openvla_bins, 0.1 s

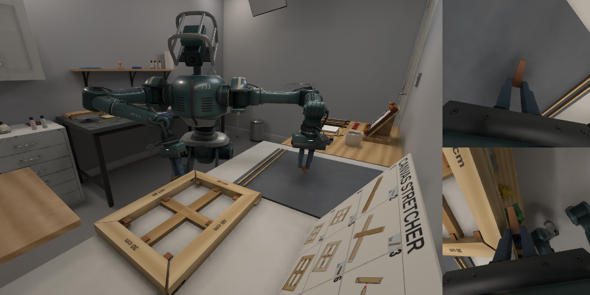R -170 104 840, 23 96 17, -77 7 64, 17. L 313 66 784, -3 93 38, -99 -8 14, 18. Base. Camera 422, 0 -94 -35

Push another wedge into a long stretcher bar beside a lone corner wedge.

128 128 128 128 128 128 0 110 129 126 128 150 138 0 128 128 128
